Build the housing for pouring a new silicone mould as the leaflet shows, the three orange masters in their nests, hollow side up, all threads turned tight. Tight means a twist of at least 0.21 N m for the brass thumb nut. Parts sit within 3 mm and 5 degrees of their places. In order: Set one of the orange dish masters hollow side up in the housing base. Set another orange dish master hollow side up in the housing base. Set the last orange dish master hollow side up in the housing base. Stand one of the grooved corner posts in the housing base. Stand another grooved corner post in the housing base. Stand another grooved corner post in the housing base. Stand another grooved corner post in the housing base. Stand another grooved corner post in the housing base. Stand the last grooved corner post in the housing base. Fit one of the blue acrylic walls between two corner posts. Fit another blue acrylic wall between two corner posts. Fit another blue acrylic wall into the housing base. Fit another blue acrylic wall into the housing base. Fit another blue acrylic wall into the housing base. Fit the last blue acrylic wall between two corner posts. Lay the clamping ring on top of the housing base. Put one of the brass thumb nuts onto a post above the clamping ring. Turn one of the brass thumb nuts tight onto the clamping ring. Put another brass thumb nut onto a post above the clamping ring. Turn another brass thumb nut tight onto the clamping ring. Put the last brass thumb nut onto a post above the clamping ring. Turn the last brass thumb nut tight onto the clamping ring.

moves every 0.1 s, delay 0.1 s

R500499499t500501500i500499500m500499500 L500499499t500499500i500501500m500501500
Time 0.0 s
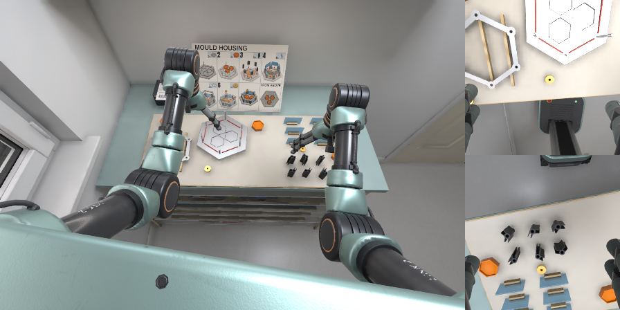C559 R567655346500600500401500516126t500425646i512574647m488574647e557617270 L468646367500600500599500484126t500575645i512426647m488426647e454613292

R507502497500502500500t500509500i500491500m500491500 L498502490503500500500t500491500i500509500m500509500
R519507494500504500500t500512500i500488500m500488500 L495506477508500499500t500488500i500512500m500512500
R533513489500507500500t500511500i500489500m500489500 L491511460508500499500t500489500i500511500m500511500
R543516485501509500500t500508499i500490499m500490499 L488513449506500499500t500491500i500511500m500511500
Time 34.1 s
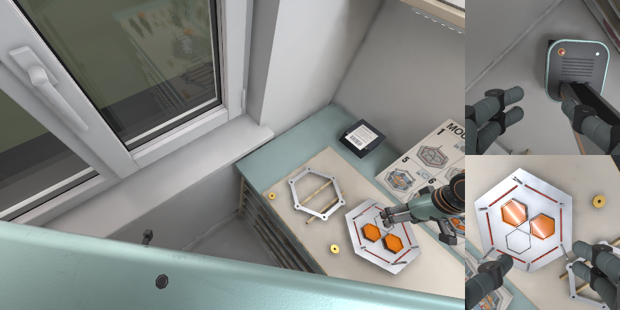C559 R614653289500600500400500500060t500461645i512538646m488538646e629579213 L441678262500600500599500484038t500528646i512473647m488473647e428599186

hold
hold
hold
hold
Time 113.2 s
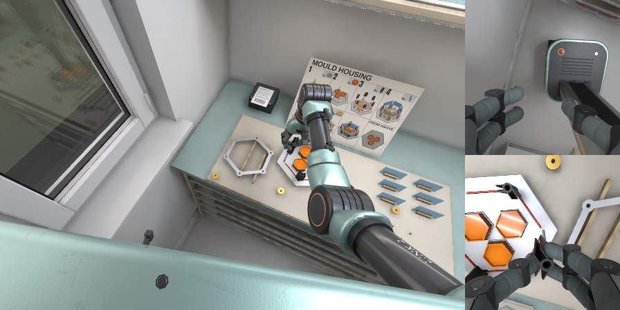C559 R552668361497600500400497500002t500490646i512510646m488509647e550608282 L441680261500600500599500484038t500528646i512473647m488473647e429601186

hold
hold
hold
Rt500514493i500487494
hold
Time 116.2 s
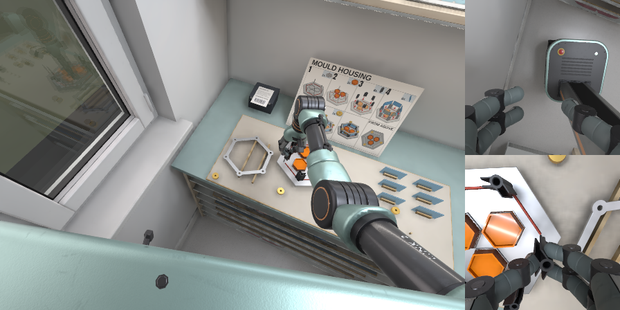C559 R552680361497600498400497500002t500491645i512510646m488509647e552606284 L441680262500600500599500484038t500528646i512473647m488473647e428601186

R500504499
R500504499
R500504499
R500504499
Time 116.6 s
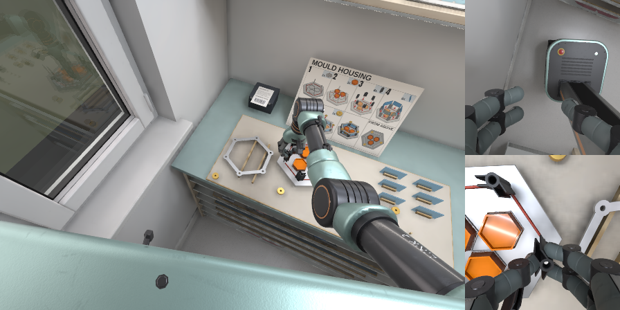C559 R552682361497600498400497500002t500491645i512510646m488509647e553606285 L441680262500600500599500484038t500528646i512473647m488473647e428601186

R500505499i500486493
R500505499
R500504499
R500504499
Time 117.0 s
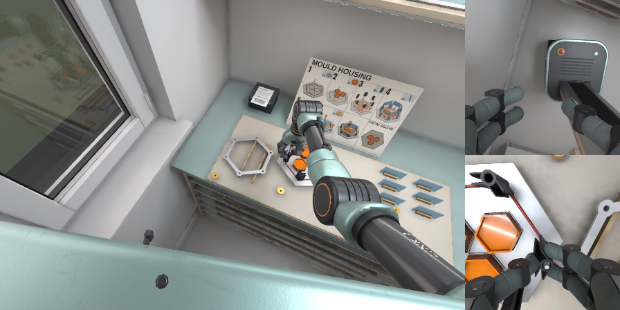C559 R552685361497600498400497500002t500490645i512509646m488509647e553605286 L441680262500600500599500484038t500528646i512473647m488473647e428601186

R500504498
R500505498
R500505499
R500504499
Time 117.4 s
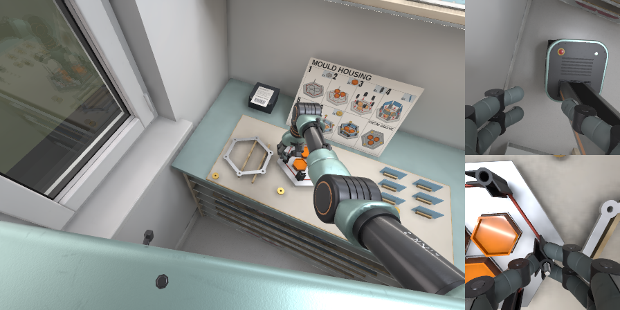C559 R552687361497600498400497500002t500490645i512509646m488509647e553604287 L441680262500600500599500484038t500528646i512473647m488473647e428601186

R500502499
R500501499
R500501499
hold
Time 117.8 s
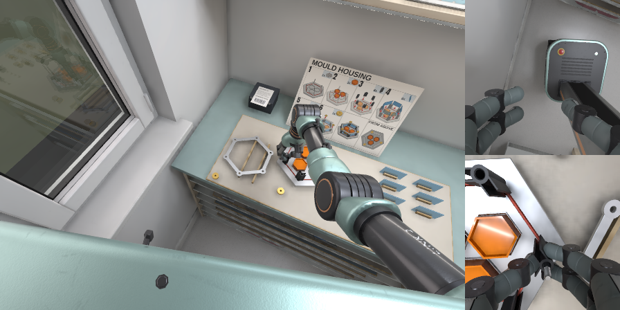C559 R552688362497600499400497500002t500490645i512509646m488509647e554603287 L441680262500600500599500484038t500528646i512473647m488473647e428601186

hold
Rt500510496i500490496m500492497
Rt500503499i500496499m500497499
Rt500499500i500501500m500501500
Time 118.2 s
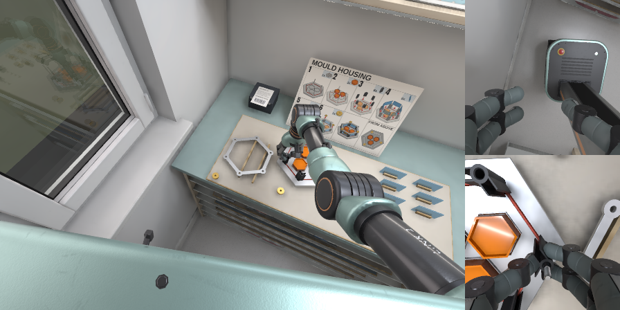C559 R552688362497600499400497500002t500490645i512509646m488509647e554603288 L441680262500600500599500484038t500528646i512473647m488473647e428601186

Rt500498500i500502500m500502500
Rt500497500i500503500m500503500
Rt500496500i500504500m500505500
Rt500491499i500510500m500510500
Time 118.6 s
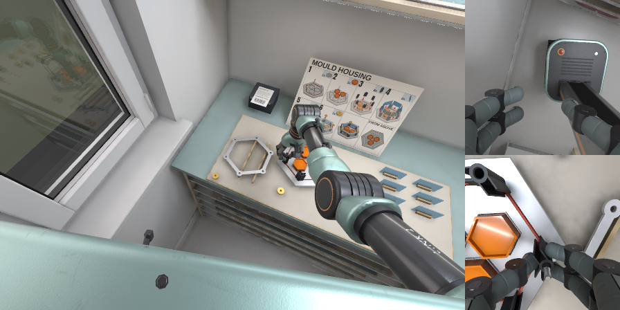C559 R552688361497600498400497500008t500487646i512512646m488512647e554603287 L441680262500600500599500484038t500528646i512473647m488473647e428601186

Rt500493500i500510501
Ri500505501m500505500
hold
Ri500499500
hold
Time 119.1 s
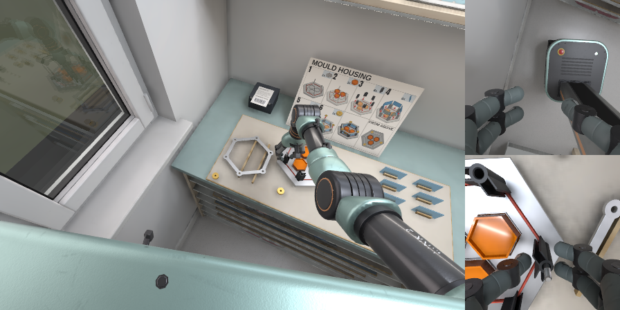C559 R552688361497600498400497500023t500480646i512519647m488520647e554603287 L441680262500600500599500484038t500528646i512473647m488473647e428601186

R500496499
R500484499
R501472498
R503465496500504500500
R506468493500510500500
